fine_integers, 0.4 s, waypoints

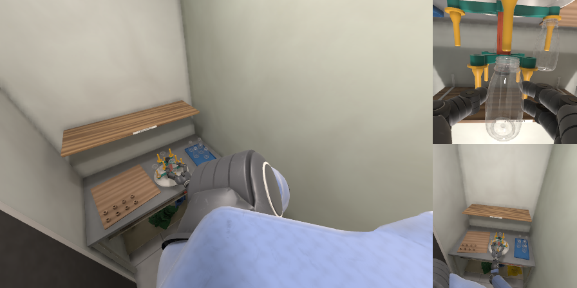R 544 -735 973, 81 -58 7, 58 82 1, 48, tips 0 -36 177, 15 32 178, -15 36 178. Base. Head -77 38. Camera 71 -94 1760, 18 -76 -62, -97 -23 0
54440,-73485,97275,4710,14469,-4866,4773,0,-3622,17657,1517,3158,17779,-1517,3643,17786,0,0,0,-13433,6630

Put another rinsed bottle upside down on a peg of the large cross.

54485,-73680,96475,4743,14479,-4839,3317,0,-2684,17457,1517,2593,17675,-1517,2752,17592,-12,-3,-6,-13300,6595
